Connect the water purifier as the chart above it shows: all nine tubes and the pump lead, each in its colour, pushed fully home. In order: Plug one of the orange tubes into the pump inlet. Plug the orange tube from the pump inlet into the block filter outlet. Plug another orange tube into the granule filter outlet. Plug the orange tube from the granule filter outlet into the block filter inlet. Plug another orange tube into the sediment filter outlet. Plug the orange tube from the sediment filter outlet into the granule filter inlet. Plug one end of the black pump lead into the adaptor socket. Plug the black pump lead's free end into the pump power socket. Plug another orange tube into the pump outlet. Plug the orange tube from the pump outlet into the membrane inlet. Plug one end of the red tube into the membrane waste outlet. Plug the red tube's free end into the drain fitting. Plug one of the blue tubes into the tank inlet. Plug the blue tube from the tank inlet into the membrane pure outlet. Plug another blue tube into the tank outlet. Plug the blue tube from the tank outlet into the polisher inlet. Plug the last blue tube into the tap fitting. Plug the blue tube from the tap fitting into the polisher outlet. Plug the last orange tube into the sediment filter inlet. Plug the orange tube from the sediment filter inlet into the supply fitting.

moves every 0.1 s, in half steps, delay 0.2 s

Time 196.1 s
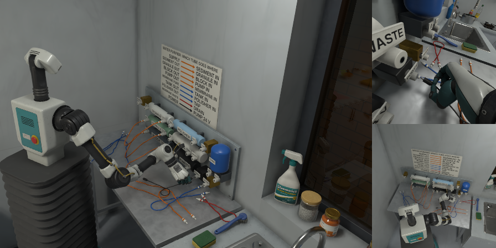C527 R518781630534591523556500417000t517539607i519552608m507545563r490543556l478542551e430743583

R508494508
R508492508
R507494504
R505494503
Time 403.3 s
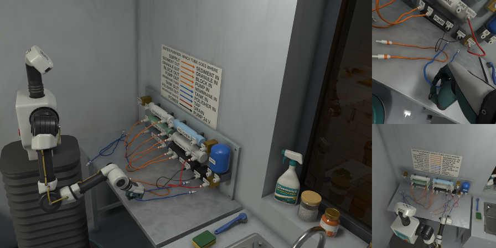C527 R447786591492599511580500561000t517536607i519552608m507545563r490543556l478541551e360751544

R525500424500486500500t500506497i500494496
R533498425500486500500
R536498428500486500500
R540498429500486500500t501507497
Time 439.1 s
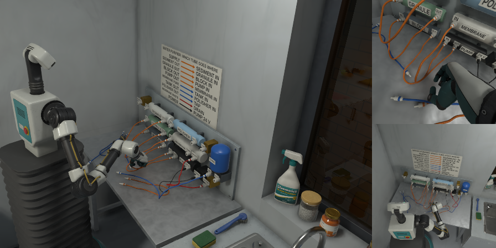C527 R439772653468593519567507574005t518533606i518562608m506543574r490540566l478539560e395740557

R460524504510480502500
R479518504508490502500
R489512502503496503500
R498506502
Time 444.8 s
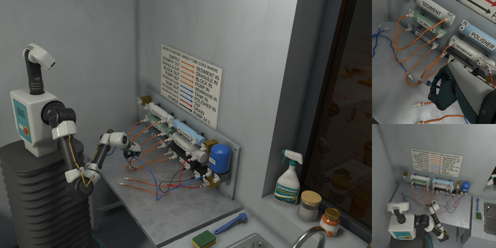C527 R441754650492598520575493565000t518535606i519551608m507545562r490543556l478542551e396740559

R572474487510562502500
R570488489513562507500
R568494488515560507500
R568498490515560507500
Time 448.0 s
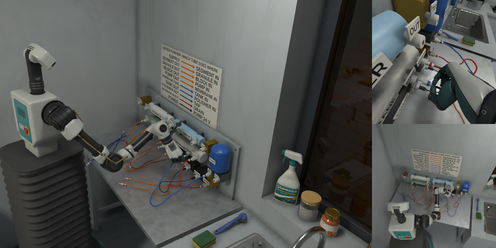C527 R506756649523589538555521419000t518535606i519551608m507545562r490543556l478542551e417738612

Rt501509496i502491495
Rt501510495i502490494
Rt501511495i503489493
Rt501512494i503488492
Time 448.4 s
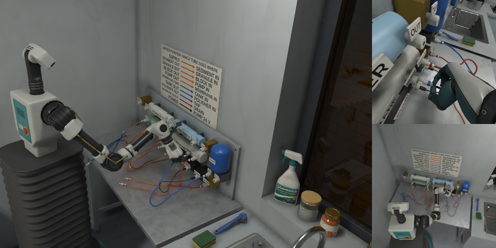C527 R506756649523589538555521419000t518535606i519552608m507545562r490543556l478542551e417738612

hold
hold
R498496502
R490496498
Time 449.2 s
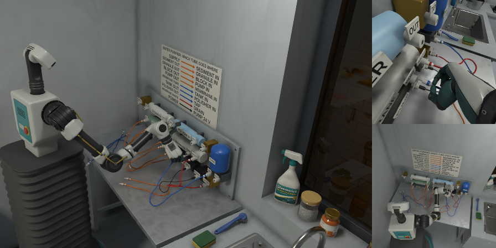C527 R505755650523589539555521419000t518535606i519551608m507545562r490543556l478542551e417739612

R505496507
R505494505t500506497
hold
Rt501508496i502492495
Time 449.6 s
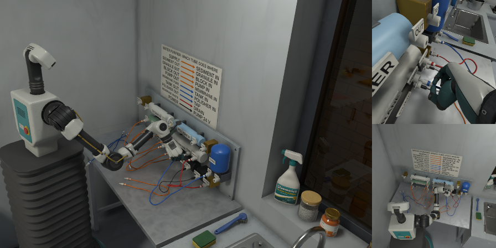C527 R506755651523589538555521419000t518535607i519552608m507545562r490543556l478542551e417738614

Rt501509496i502491495
Rt501510495i502490494
Rt501511494i503489493
Rt501512493i503488492
Rt501512494
R501494504
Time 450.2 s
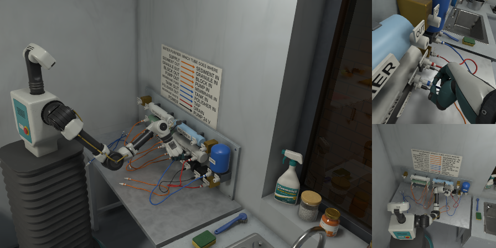C527 R506754651523589539555521419000t518535606i519551608m507545562r490543556l478542551e417738614

R501490504
R505490507
R507494508
R507496508
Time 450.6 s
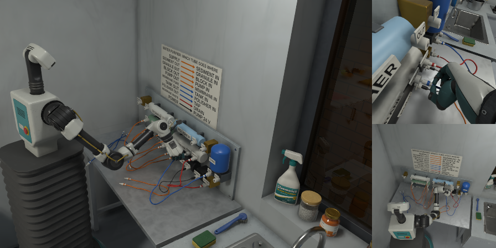C527 R507754652523589538555521419000t518536606i519551608m507545562r490543556l478542551e418737615

R508496512
R509496516
R510494521
R514490519
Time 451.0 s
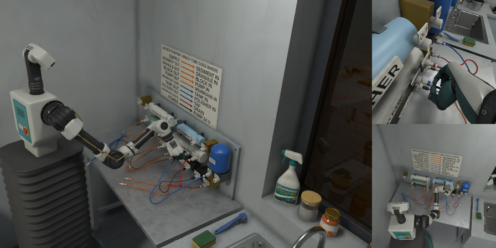C527 R507754652523589538555521419000t518536606i519552608m507545562r490543556l478542551e418737616

R517488518
R519486514
R518488512
R520490511
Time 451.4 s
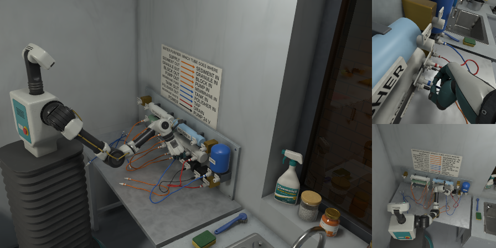C527 R508753653523590538554521419000t517536607i519552609m507545562r490543556l478542551e419736618

R516494510
R509494506
R500494502
R496494501
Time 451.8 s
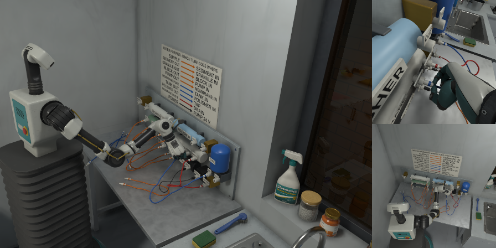C527 R509754653523589538555521419000t516536606i519552609m507545562r490543556l478542551e419736617

R494494501
hold
hold
R501494504
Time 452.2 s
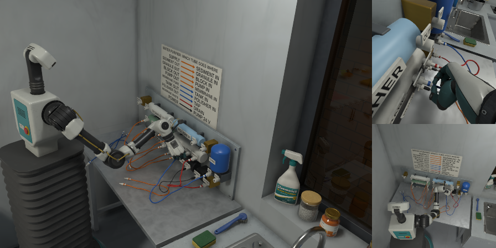C527 R508754653523589539555521419000t516536606i519552609m507545562r490543556l478542551e419736616

R505494505
hold
R503494505
hold
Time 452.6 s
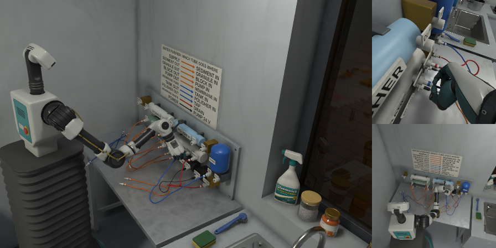C527 R508754653523589538555521419000t516536606i519552609m507545562r490543556l478542551e419736616

hold
Rt503510495i502490493m500500501r500500501l500500501
Rt503504498i501498496m500500504r500499502
Rt502497500i499508498m500499508r500499505l501498505
R503494505t502494500i499511499m499501508r500498505l501497507
Rt502493501i498510500m500500504
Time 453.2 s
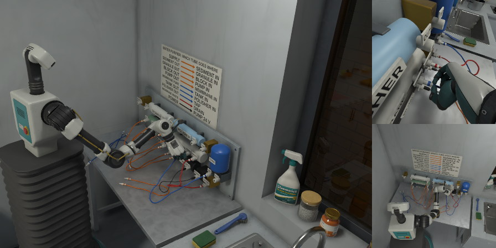C527 R509753653523589539555521419001t516535606i519557607m507544569r490542560l479540554e419736617

Rt501496501i499505501m500500502r500500502l500500504
Rt500499500m500500502r500500502l500500502
Ri500499500m500500502r500500502
R491492496498492500500r500500502
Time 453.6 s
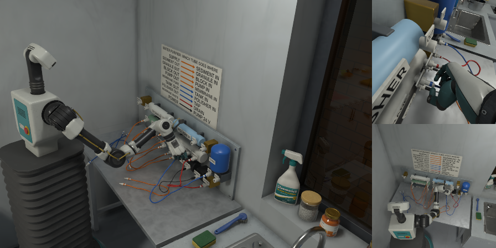C527 R509753653523589539555521419010t518530607i517564608m506545572r490541563l478539559e419736617

R483486492496480499500m500499501r500500502
R470484485494464501500
R452486483491450502500m500499501r500499501
R442490483487442503500
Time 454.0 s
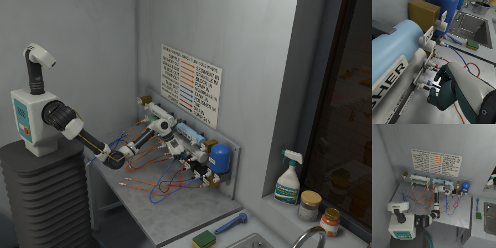C527 R505751651516591539569518430009t518530606i518564608m506544574r490541565l478539559e418738612

R437496486485438503500
R439502489485438505500
R439504491482438506500
R436506492482438506500
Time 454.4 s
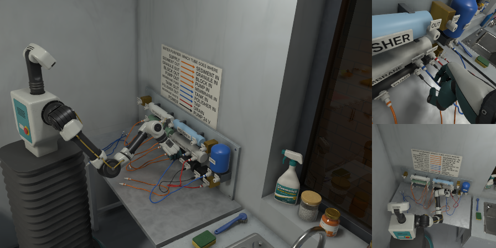C527 R493752648499594533591514461009t518530606i518564608m506543574r490540566l478539559e415741597

R436508492482438506500
R436508492482438506500
R438508493484440509500
R438510495486440509500
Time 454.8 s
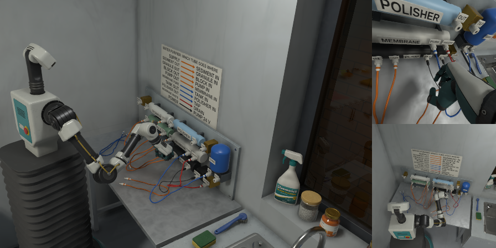C527 R477754645482598513598517509009t518530606i518564608m506543574r490540566l478539559e414741585

R437512497488440508500
R437512497488438508500
R435512496490438510500
R435514496492438510500
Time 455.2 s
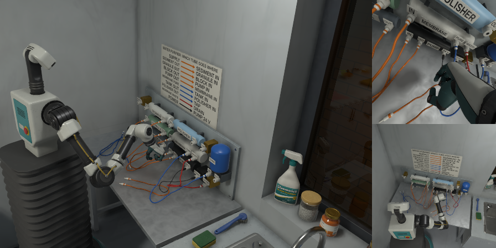C527 R465757643476597496587524544009t518530606i518564608m506543574r490540566l479539559e413739576

R435516496494438511500
R435516498497438512500
R433516498499438512500
R431516497501438515500
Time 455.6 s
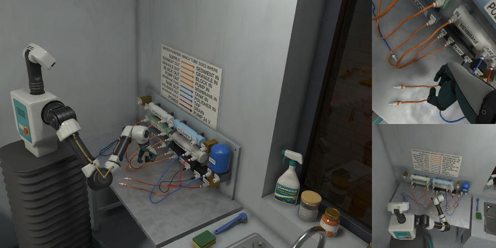C527 R452761642475594479555532577009t518530606i518564608m506543574r490540566l479539559e412737570

R433516498505438515500
R433518498509440516500
R433518498511440517500
R433518498515442518500
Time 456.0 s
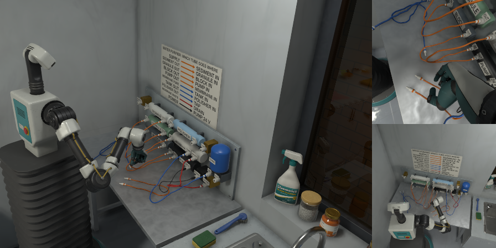C527 R435765640477593470506532594009t518530606i518564608m506543574r490540566l479539559e410736566

R431520499518444520500
R437518499520448521500
R443516500522452521500
R455512500522460519500
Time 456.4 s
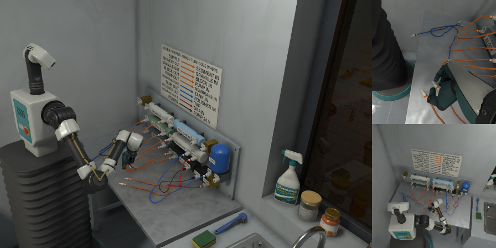C527 R423769639477593472468520593009t518530606i518564608m506543574r490540566l479539559e407737563

R469508501519470514500
R484504500514480509500
R492502500509488506500
R496500501503494503500
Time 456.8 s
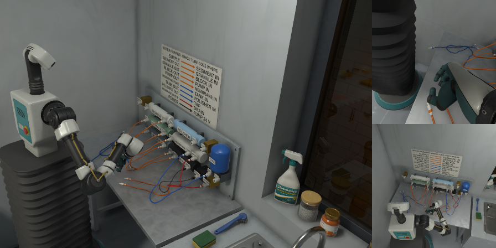C527 R416771639473594479445502583009t518530606i518564608m506543574r490540566l479539559e406737562

R498498502
hold
hold
hold
B500503504
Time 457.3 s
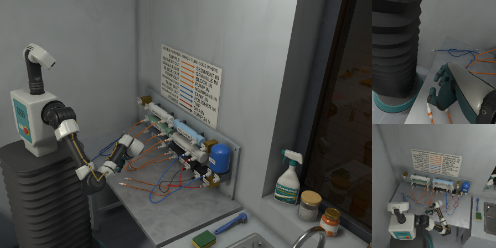C527 R415772639472594480443500582009t518530606i518564608m506543574r490540566l479539559e406737562

B502511516
B503522532
B504532547
B505541558
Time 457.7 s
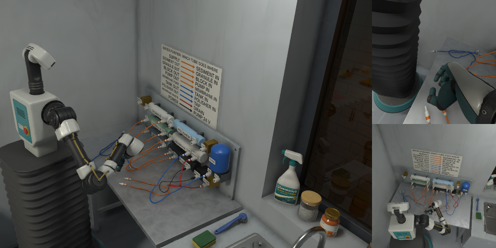C527 R412772646473594479439500579009t518530606i518564608m506543574r490540566l479539559e406737570

B505545564
B505547568
B505544565
B505539557
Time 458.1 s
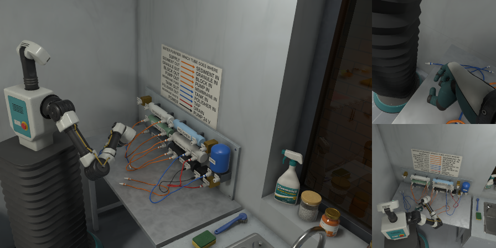C527 R392772676478594474425500566009t518530606i518564608m506543574r490540566l479539559e402738599

B504532546
B503522533
B501510516
hold
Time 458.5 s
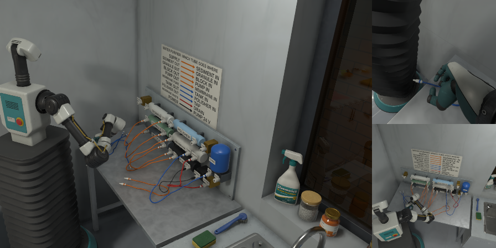C527 R375772695482594471416501554009t518530606i518564608m506543574r490540566l479539559e396737620

hold
hold
hold
hold
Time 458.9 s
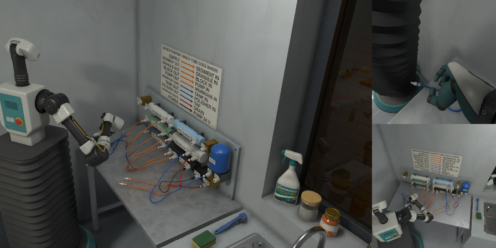C527 R376772695481594471416500554009t518530606i518564608m506543574r490540566l479539559e396737621

hold
hold
hold
hold
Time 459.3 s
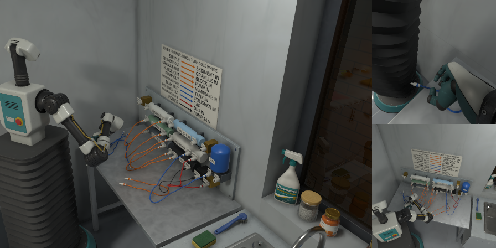C527 R375772695482594471416500554009t518530606i518564608m506543574r490540566l479539559e396737621

hold
R498510502502498498500
R498524502503496497500
R498530502
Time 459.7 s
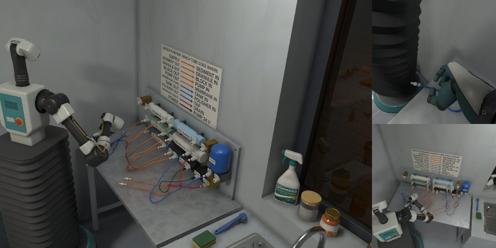C527 R375773695482594472416500554009t518530606i518564608m506543574r490540566l479539559e395738621

R498528502500502500500
R500520502498504502500
R500512502498502502500
hold
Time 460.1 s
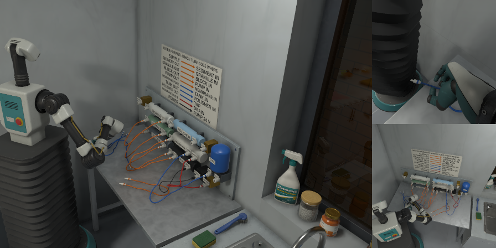C527 R375779695482594472416500554009t518530606i518564608m506543574r490540566l479539559e390741621

hold
hold
R489506495502502498500t500501499i500498499
R479514491502506498500t500505499i501495498m500500498r500500498l500501499
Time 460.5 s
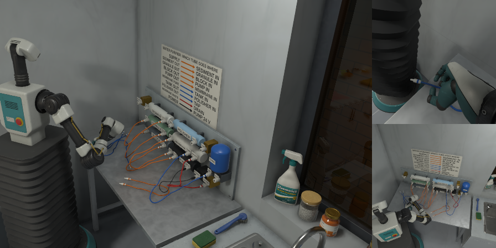C527 R375780695482594472416500554008t518530606i518564608m506543574r490540566l479539559e389742622

R474520486505508497500t500502499i500498499m500501500r500501500l501500500
R473524484505510495500t501505499i501496499m500500498r500500498l501500498
R473530482507512495500t500499501i500501501m500500501r500500501l500500501
R475534482507512495500l500500501
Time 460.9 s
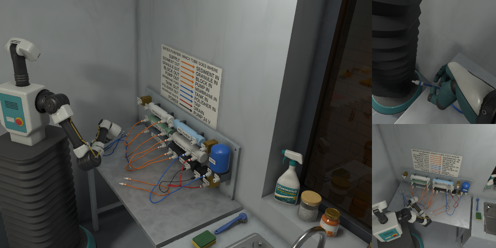C527 R371784693482595475419500559003t518534605i518560606m507544573r490540565l479539559e385743616

R483534486505508495500
R490534492503504497500
R495526497
R498518500500502500500
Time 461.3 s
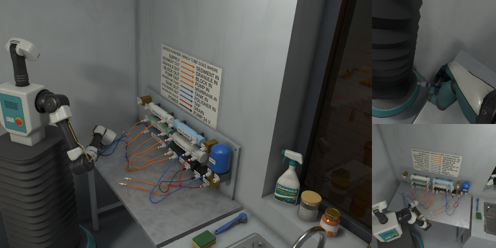C527 R367792690484597480423500564005t518532606i518561607m507543574r490540566l479539560e377744610

hold
hold
Rt499504501i500496501
hold
R498502502t499504500i500495500
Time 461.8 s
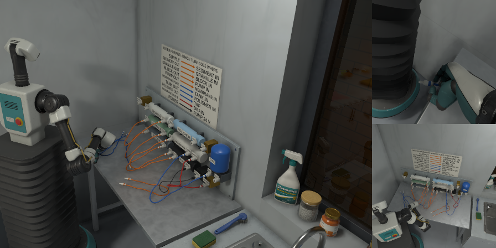C527 R367794689484597480423500564005t518533606i518561608m507543574r490540566l479539560e376745609

Ri501494500
Ri501494499
Rt499499499i500499499
Rt500505497i501495497m500500499r500500499l500500499
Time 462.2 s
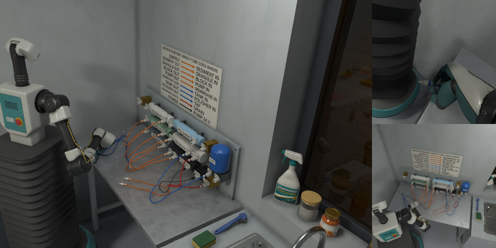C527 R367794689484597480423500564000t518535607i519555609m507543574r490540566l479539560e376745609

Rt500509495i501492495m500500497r500500497l500500497
R500500502t500512494i502489494l501500497
R500494502m500500497r500500497
R500486502m500500497r500500497l501501498
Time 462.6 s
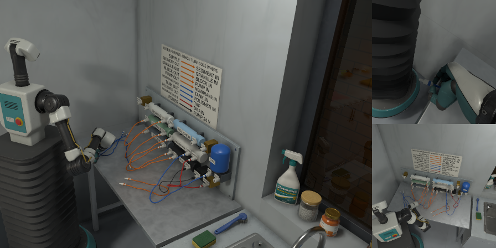C527 R367794689484597480423500564000t518535606i519553607m507543572r490540564l479539558e376745609

R499478504t500510495i501492495m500500497l500500498
R498472502t500506497i500495497m500500497r500500497l500500498
R498470502t500505498i500496498m500500497l500500498
R498470502m500500497r500501497l500501498
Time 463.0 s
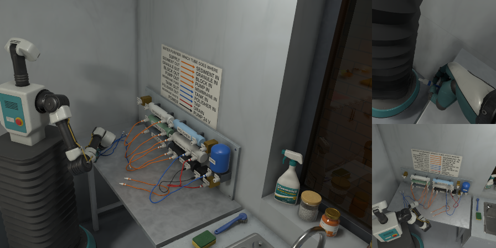C527 R367791690483597480423500564000t518536606i520553608m507543568r490540561l479539555e379743609

R498476502m500500497l500501498
R498484502i500495497l500501498
Rm500501498r499501499
Rr499501499l500501499
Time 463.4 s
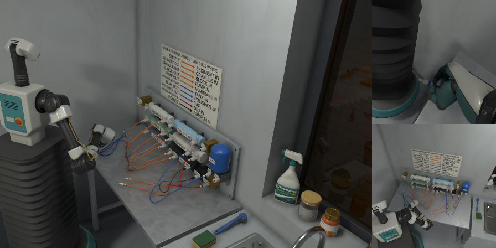C527 R367786689483597480423500564000t518536606i520553608m507544564r490541558l479540552e383741608

Rm500501499
Rr500501499
R499494504500498500500
R500474508505494497500r500501499
R499450516510490492500
